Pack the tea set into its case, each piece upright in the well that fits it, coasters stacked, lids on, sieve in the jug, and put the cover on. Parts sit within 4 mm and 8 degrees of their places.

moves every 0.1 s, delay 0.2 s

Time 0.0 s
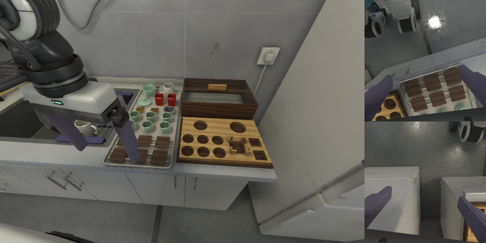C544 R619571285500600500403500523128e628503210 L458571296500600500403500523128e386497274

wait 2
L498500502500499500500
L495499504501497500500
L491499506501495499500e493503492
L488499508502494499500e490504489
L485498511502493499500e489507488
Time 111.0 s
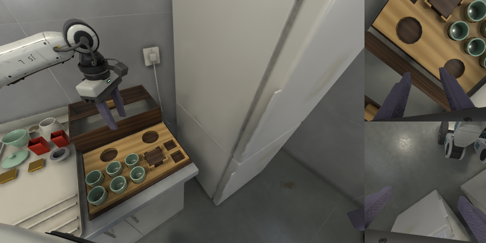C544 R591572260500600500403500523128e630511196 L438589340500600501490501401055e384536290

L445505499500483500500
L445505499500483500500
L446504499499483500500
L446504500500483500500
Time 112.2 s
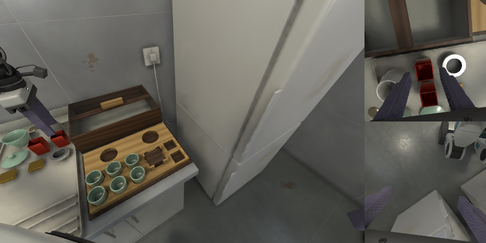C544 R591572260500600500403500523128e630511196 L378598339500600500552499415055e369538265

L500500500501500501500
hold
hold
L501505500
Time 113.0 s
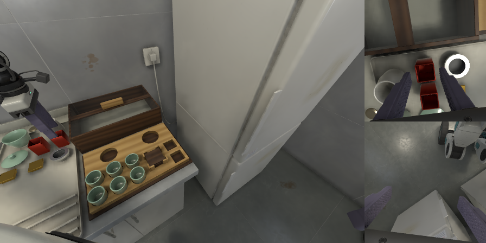C544 R591572260500600500403500523128e630511196 L378603339500600500553500415055e369538264

L500513500500500500460
L500507500500500500460
L500504500500500500460
hold
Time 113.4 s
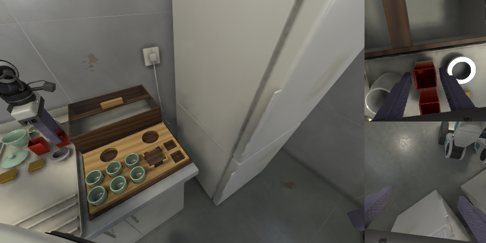C544 R591572260500600500403500523128e630511196 L378609339500600500553500415055e369539264

L500500500500500500460
hold
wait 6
L500494500
L500486500
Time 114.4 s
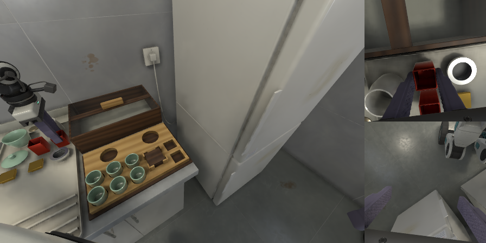C544 R591572260500600500403500523128e630511196 L378609339500600500553500415039e369539264

L502474499
L505464499
L510456498
L518456497
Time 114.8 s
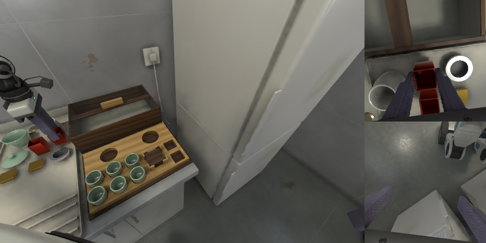C544 R591572260500600500403500523128e630511196 L378601339500600500553500415039e369538264

L533469495
L546485493
L552495492
Re500501500 L554499492e506497513
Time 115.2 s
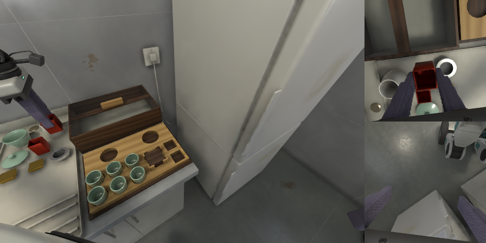C544 R591572260500600500403500523128e630511196 L389586337500600501553501415039e370537267

L554500492
L555499492
L555500491
L554501491
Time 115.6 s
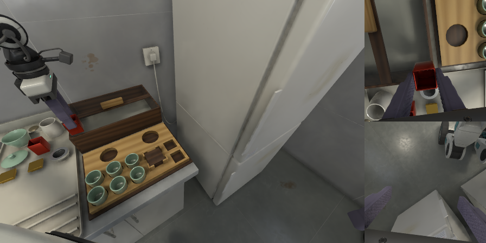C544 R591572260500600500403500523128e630511196 L413585334499600501553501416039e373536274

L553503492
L553505492
L554507492e523498528
L554508492e525498528
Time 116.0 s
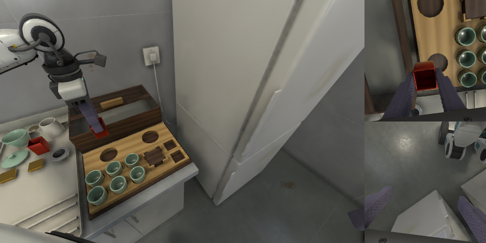C544 R591572260500600500403500523128e630511196 L436585330500600500553500416039e381536286

L553508492e530498529
L553508492
L553508492
L553508492
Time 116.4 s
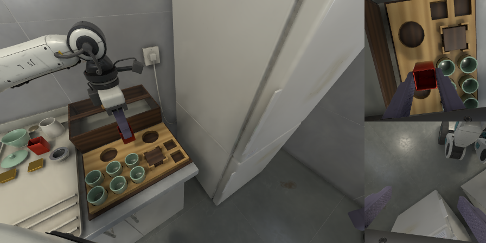C544 R591572260500600500403500523128e630511196 L460589327500600500553500415039e394535299

L553508492
L552509492
L547513492
L539517494
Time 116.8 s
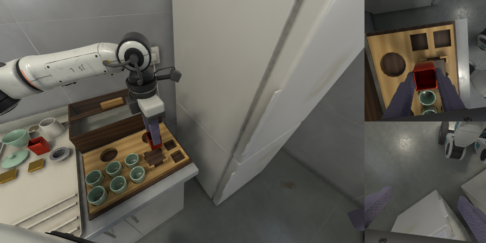C544 R591572260500600500403500523128e630511196 L483593323500600500553500415039e413537310

L524517497
L509514499
L501508500
hold
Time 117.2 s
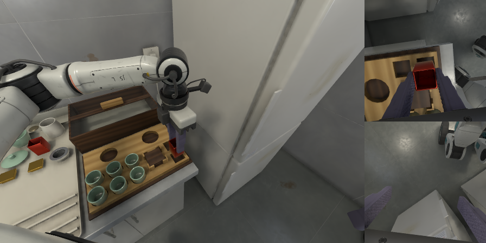C544 R591572260500600500403500523128e630511196 L497599321500600500553500415039e423540313

hold
hold
L499505499
L499510498500501500500
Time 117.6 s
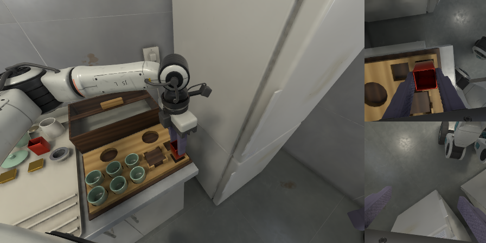C544 R591572260500600500403500523128e630511196 L497601321500600500553500415039e422540313

L499513499
L499513500
L499512500
L500510500
